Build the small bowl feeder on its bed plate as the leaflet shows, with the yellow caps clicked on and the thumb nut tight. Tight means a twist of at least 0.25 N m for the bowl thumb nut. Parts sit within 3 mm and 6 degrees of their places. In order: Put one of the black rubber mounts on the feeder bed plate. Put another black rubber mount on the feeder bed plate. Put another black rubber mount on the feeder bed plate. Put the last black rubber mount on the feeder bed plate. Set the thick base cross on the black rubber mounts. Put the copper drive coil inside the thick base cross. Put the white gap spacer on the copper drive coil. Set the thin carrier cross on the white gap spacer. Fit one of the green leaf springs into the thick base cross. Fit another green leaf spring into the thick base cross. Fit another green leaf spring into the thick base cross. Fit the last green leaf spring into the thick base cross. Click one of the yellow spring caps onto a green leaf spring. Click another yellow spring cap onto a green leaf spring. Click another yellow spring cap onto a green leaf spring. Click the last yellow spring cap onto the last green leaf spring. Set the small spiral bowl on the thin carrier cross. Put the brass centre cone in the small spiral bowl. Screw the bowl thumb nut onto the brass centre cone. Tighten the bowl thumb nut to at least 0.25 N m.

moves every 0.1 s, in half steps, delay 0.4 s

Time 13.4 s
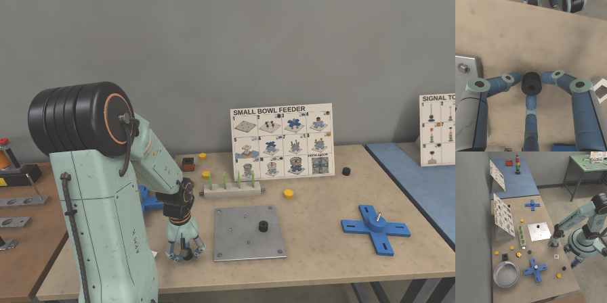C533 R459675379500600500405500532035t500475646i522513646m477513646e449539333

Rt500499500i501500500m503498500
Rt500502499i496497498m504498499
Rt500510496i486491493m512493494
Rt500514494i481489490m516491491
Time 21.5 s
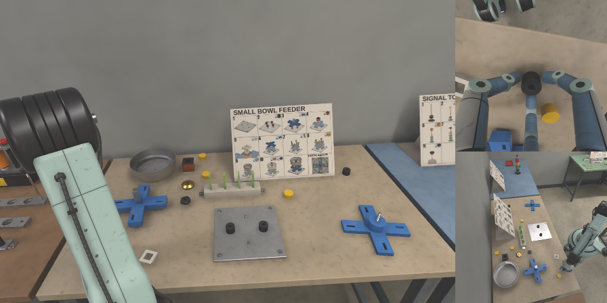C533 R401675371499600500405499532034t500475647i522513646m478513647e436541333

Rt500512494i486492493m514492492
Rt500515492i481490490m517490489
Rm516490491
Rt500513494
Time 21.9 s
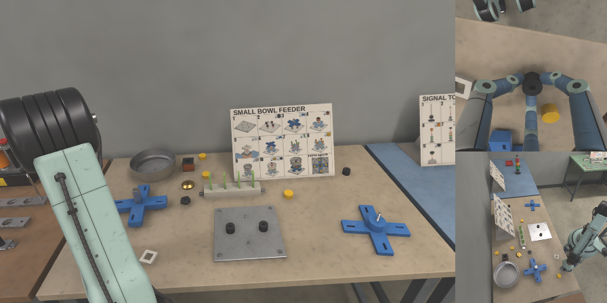C533 R401675371499600500405499532026t500480648i520512647m483510648e436541333

Ri483490491
R500488500
R502466498
R524454502
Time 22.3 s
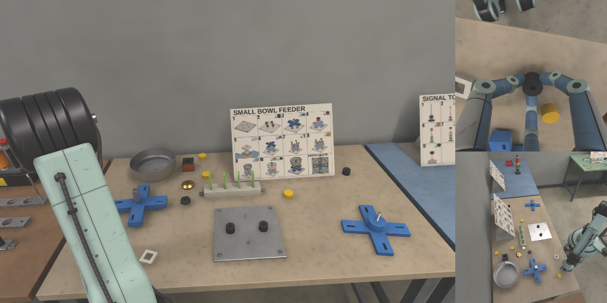C533 R401675371499600500405499532023t500481646i519511646m484510646e436541333

R559456510
R584470516
R601488517t500515493i480489489m518489489
R606498518501500496500t500517492i478488487m520487487
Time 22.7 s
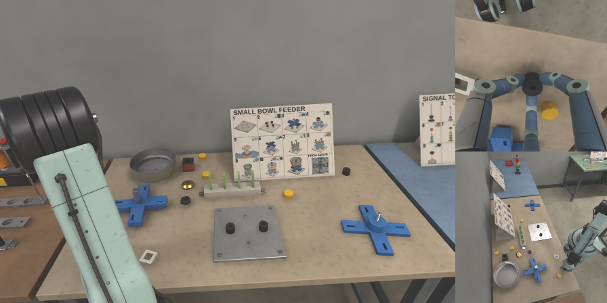C533 R401672371499600500405499532023t500481646i519511646m484510646e438540331

R608500518t500518491i476487486m522486486
R610500519
R610502521
R608502518
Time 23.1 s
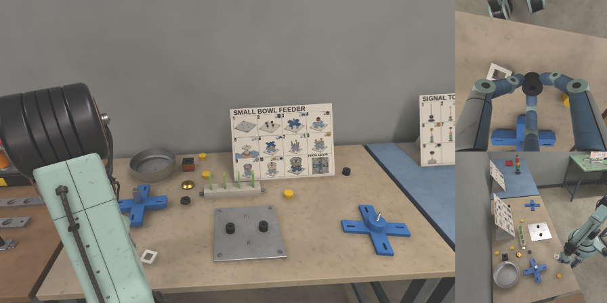C533 R417665373499600500405499532023t500481646i519511646m484510646e446537323

R610502519
R610502519
R610500519499500496500
R610500519
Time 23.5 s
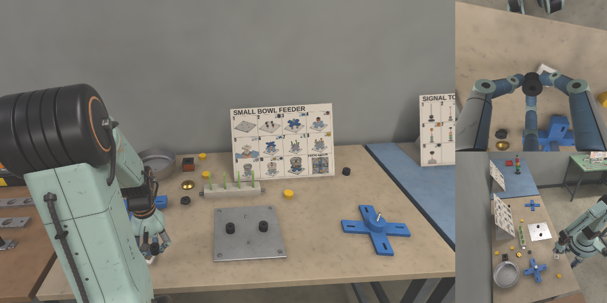C533 R440665377499600500405499532023t500481646i518511646m484509646e447536321

R610502519
R610502519
R610502519
R606502518
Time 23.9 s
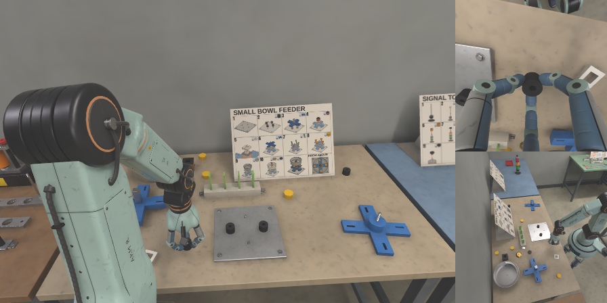C533 R464665381499600500405499532023t500481646i518511646m484509646e449537325

R604502518
R585504514
R557512510
R530514505
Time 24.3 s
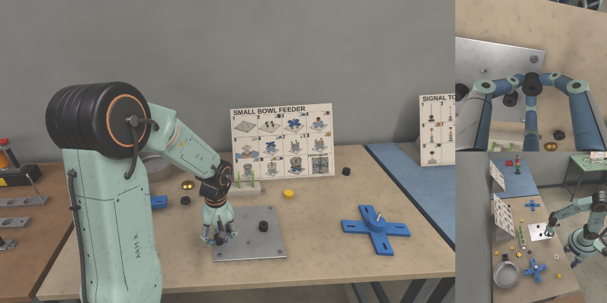C533 R487665385499600499405499532023t500481646i518511646m484509646e455539334

R512508502
hold
R500500500500500498500
R500500500
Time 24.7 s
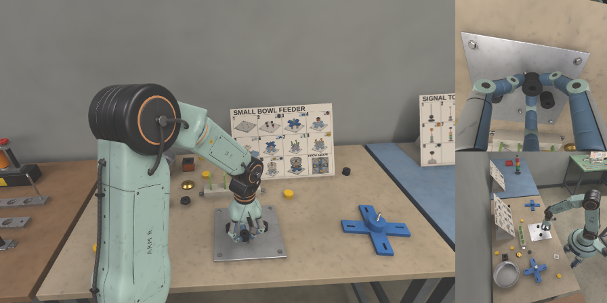C533 R505666388499600499405500532023t500481646i518511646m484509646e464543341

R500504500
R504510503498500500500
R504512503
hold
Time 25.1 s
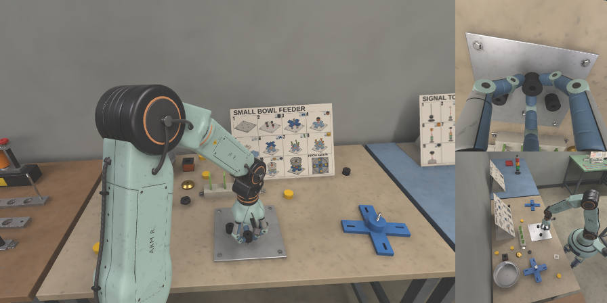C533 R506667388500600499405500532023t500481646i518511646m484509646e465543342

R500506500
R500512500
R500518500
R500518500
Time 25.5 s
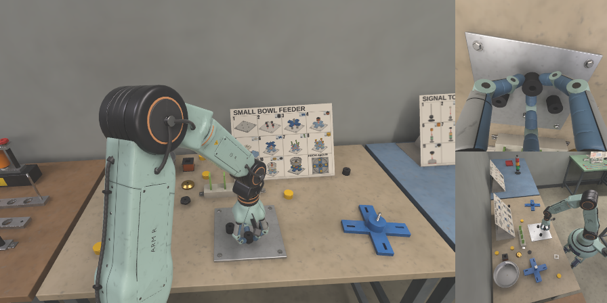C533 R507669388501600499405501532023t500481646i518511646m484509646e465544344

R500514500
hold
hold
Rt500514493i482490490m517490490
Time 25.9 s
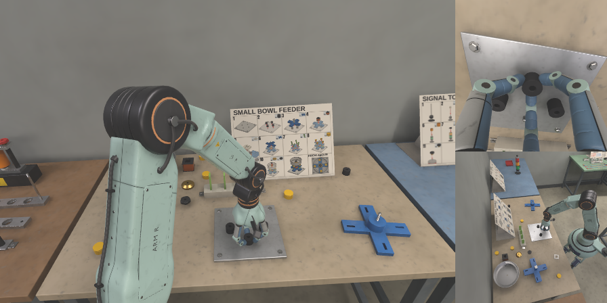C533 R507671388501600499405501532023t500481646i518511646m484509646e466545345

Rt500505498i494496497m506496497
Rt500499500i501500500m499500500
Rt500497500i502502500m497501500
Rt500495500i504502500m496502500
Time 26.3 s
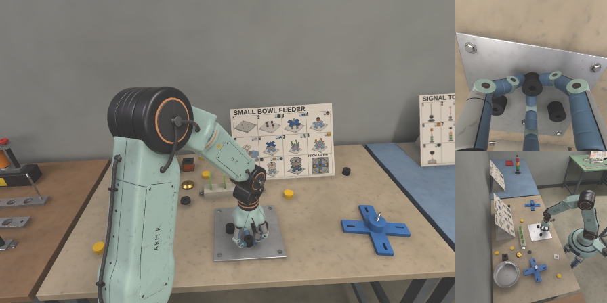C533 R507673388501600499405501532023t500481646i518511646m484509646e467545346

Rt500490500i509505500m490506500
Ri507504500
Ri503502500m494504500
R500498500m498501500
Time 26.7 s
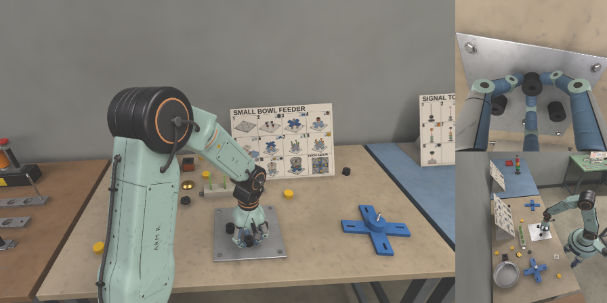C533 R507673388501600499405501532027t500479646i520512646m482510646e467545346

R500484500
R500468500
R500452500
R500446500502500502500
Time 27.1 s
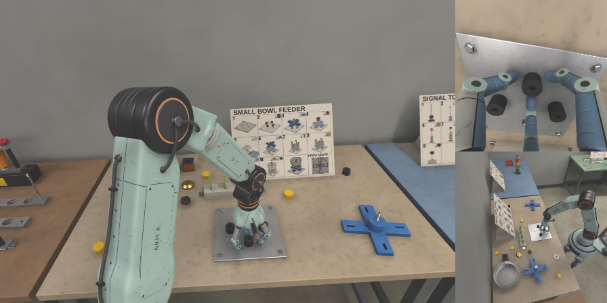C533 R507673388501600499405501532046t500469646i527516646m474515646e467545346

R500452498
R500466498502500500500
R500484500
R500496500
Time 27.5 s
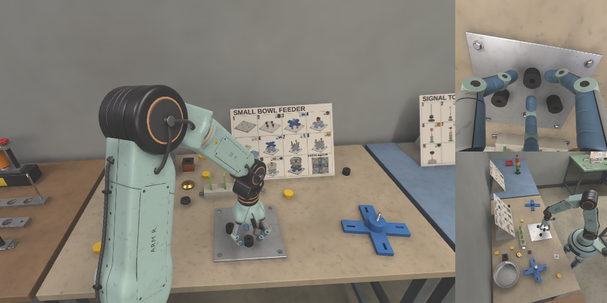C533 R507667388501600499405501532046t500469646i527516646m473515646e465543342

hold
hold
hold
B500497498
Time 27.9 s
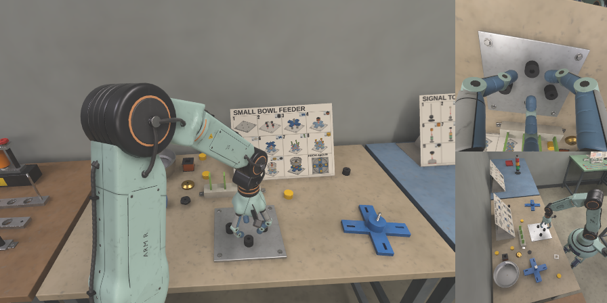C533 R507659388500600500405500532046t500469646i527516646m473515646e462541338

B500493496
B500490494
B500487492
B499483490
B499480488
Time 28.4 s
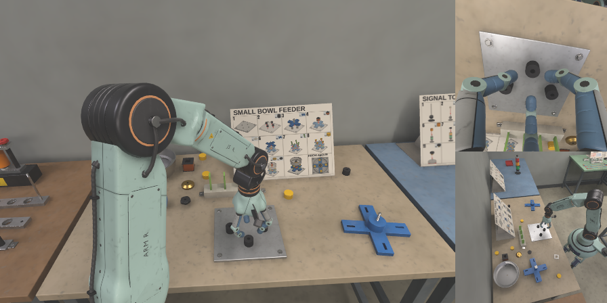C533 R508659388500600500405500532046t500469646i527516646m473515646e462541338

B499477486
B500475484
B500473483
B499470481
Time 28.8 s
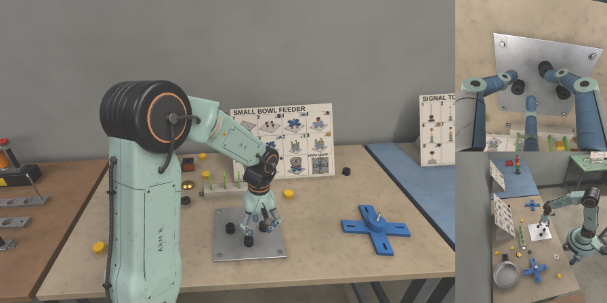C533 R515659389500600500406500535046t500469646i527516646m473515646e468541340

B498468480
B499466479
B499464478
R500500502 B499463477
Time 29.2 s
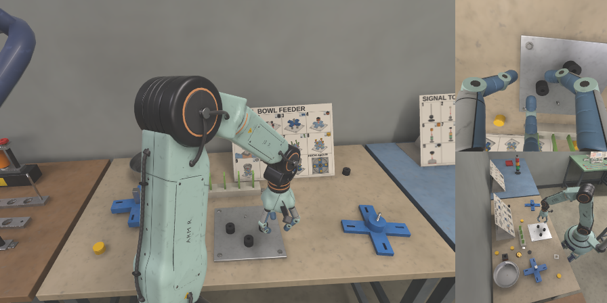C533 R530659391500600500408500539046t500469646i527516646m473515646e479541344

B498462477
B498462477
B499461476
B499461475
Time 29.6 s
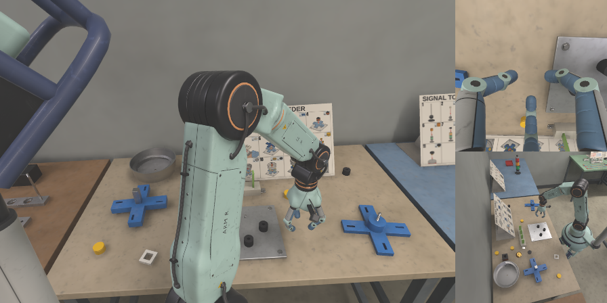C533 R549659392500600500411500545046t500469646i527516646m473515646e495541348

B499460475
B498461476
B498463477
B499463477
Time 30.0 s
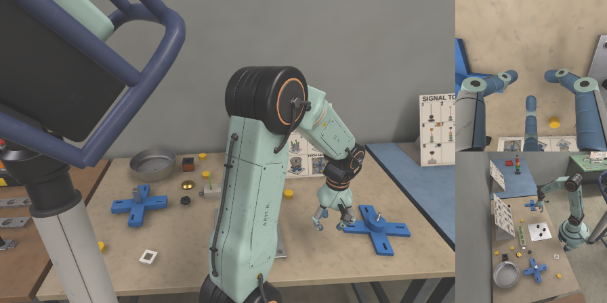C533 R570659391500600500414500551046t500469646i527516646m473515646e513541351

B499464478
B499466479
B499468481
B499471482
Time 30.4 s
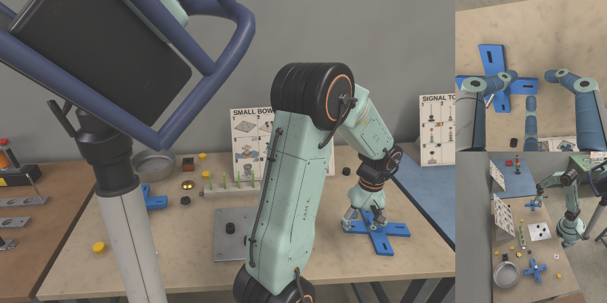C533 R591659389500600500418500557046t500469646i527516646m473515646e531541353

B499473483
B499475484
B500478486
B500481488
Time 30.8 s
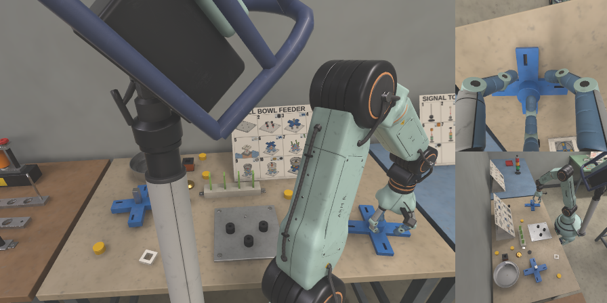C533 R608659386500600500422500562046t500469646i527516646m473515646e547541354

B500484491
B499487493
B499491494
B500494496
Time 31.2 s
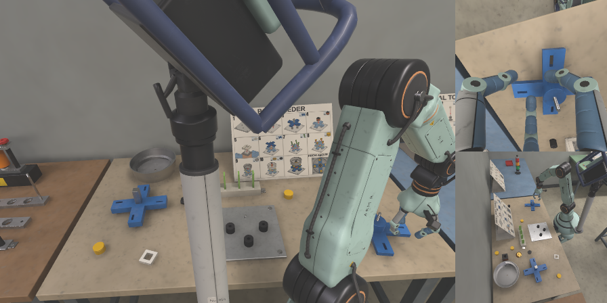C533 R621659383500600500425500566046t500469646i527516646m473515646e559541354

hold
hold
hold
hold
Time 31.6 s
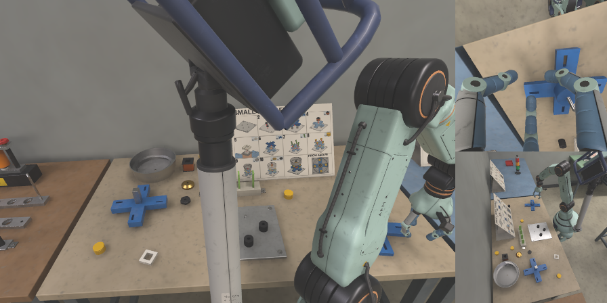C533 R627659382500600500426500567046t500469646i527516646m473515646e565541354

hold
R496502524500496500500
R491502551502492500500
R489502579502488498500
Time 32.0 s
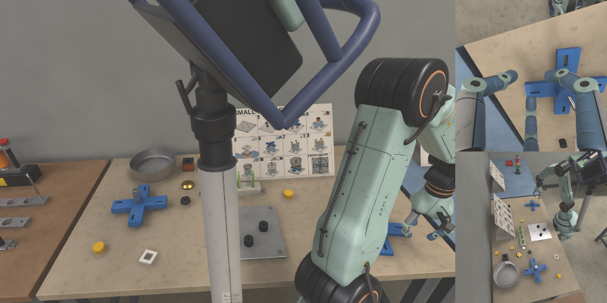C533 R627659382500600500426500568046t500469646i527516646m473515646e566541354

R485502599502484498500
R484504609502482498500
R483504611504482499500
R483504613504482499500
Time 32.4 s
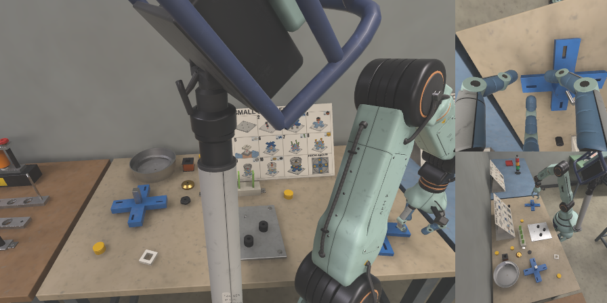C533 R626659389500600501424500565046t500469646i527516646m473515646e566542356

R483504613504482499500
R482504615504482499500
R481504612504482499500
R483504613504480499500
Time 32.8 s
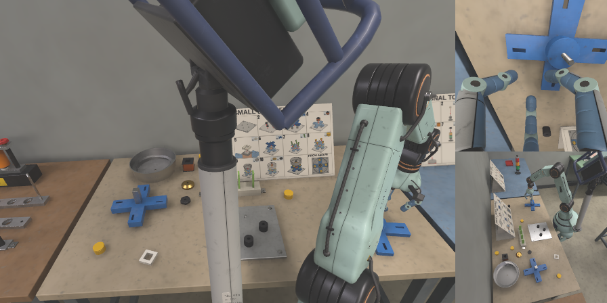C533 R623660413502600502416500554046t500469646i527516646m473515646e569546364

R483504611504482499500
R483504611505482497500
R483504613505482497500
R484504609504482499500
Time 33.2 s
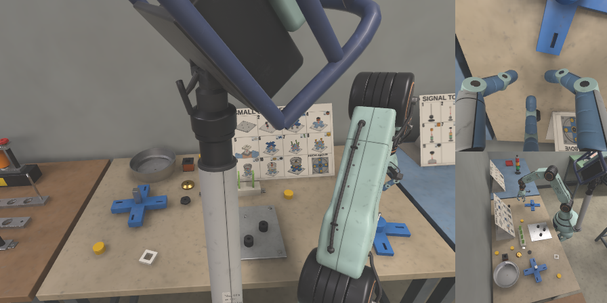C533 R620661437502600503409501542046t500469646i527516646m473515646e571553375

R485506601504484499500
R490512571504488499500
R495518542
R499512518502498498500
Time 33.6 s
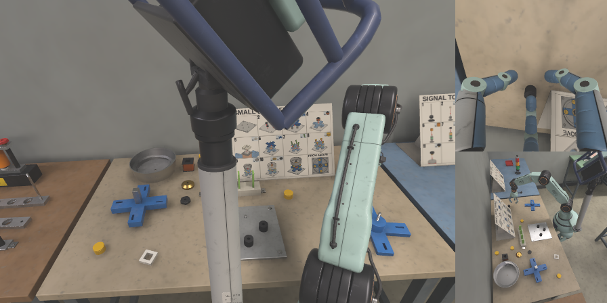C533 R616662462503600506404502529046t500469646i527516646m473515646e573564387

R501504504
hold
hold
R500522502502500500500
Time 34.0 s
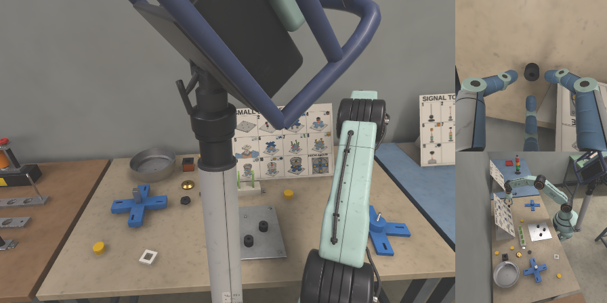C533 R614665475503600507403502522046t500469646i527516646m473515646e575575396

R499544504
R500550502
R500542500
R498524500
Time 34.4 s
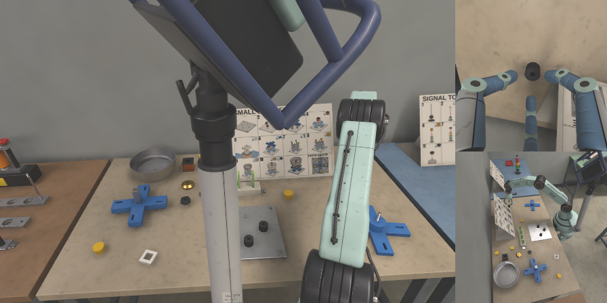C533 R614665475504600508402502522046t500469646i527516646m473515646e575575397

R500508500
R500500500
hold
Rt500504500i497498500m504498500
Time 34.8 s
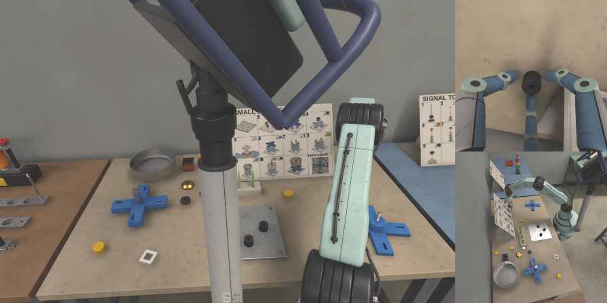C533 R614675476504600508402502522046t500469646i527516646m473515646e575579399

hold
Rt500504500m504498500
Rt500504500i497498500m504498500
Rt500504500m504498500
Rt500504500i497498500m504498500
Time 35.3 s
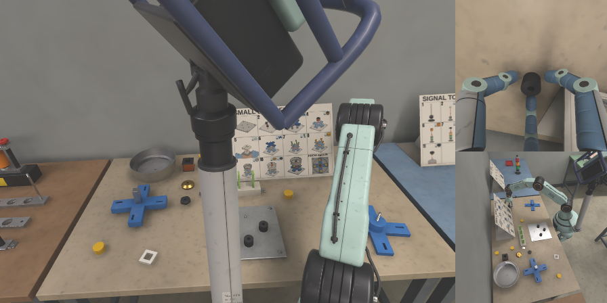C533 R614675476504600508402502522042t500471646i525515646m475515646e575579399

Rt500504500i497498500m504498500
Rt500504500i497498500m504498500
Rt500504500i497498500m504497500
Rt500499500i497498501m499500500
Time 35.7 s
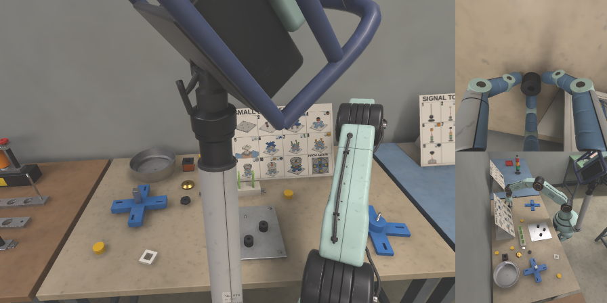C533 R614675476504600508402502522033t500476646i522513646m479512646e575579399

R500500500500498502500t500504498i496498498m505496497
Rt500512495i487493493m515491492
R500502500500500500500t500515493i484491491m518490490
R500500500t500514494
Rt500513494
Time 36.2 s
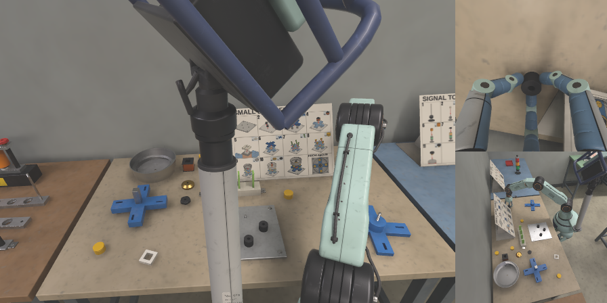C533 R614675476504600508402502522028t500478647i519511647m481511647e575579399

hold
R500496500
R498476500
R497454493
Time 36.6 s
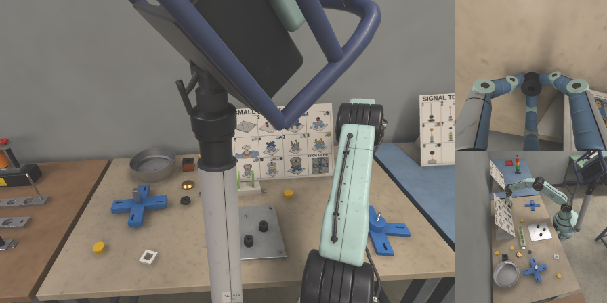C533 R614675476503600508402501521024t500480646i518511646m483510646e576579399

R485442469
R471440442
R459460420t500513494i484490492m518490491
R449484408t500515493i482489490m520489489
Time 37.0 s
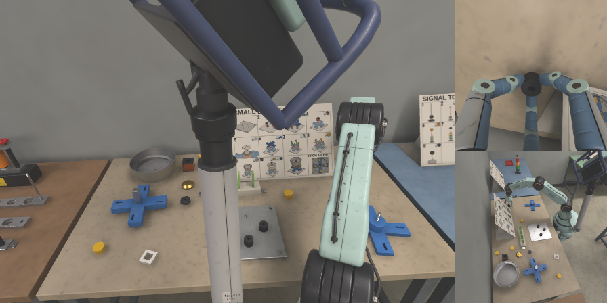C533 R614672476503600508402501521024t500480646i518511646m483510646e575578398

R438498410t500517492i480487488m522487487
R429500419t500518491i479487487m523487486
R417500427
R409500436
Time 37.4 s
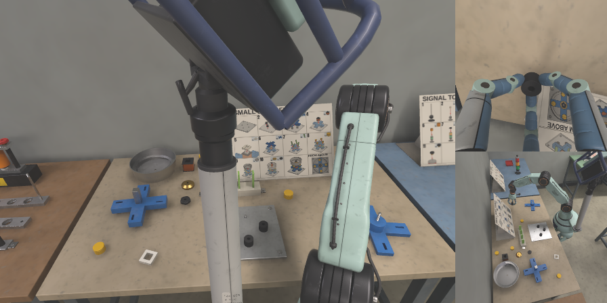C533 R607662462504600509402502521024t500480646i518510646m483510646e570564389

R404500445
R401500451
R398500456
R395500462
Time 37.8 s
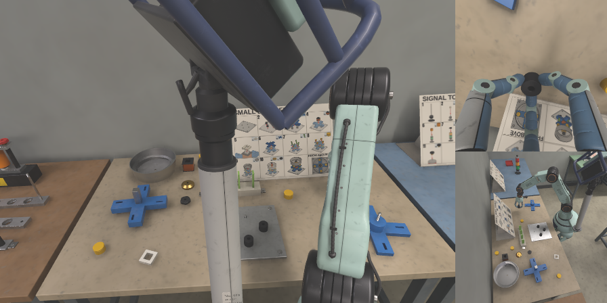C533 R590662445504600509402502521023t500481646i518510645m484510646e560550376

R394500466
R394500468498500502500
R392500467
R394500468
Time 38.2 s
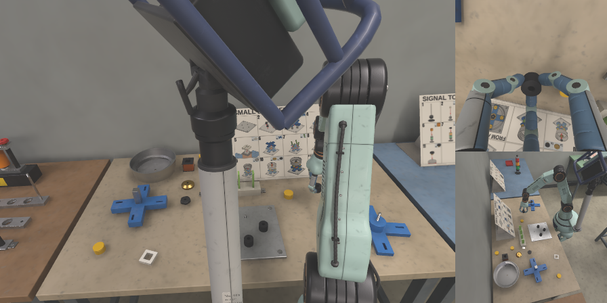C533 R568662435504600509402502521023t500481646i518510645m484510646e551544365

R392500467
R394500468
R394500468498500502500
R394502468
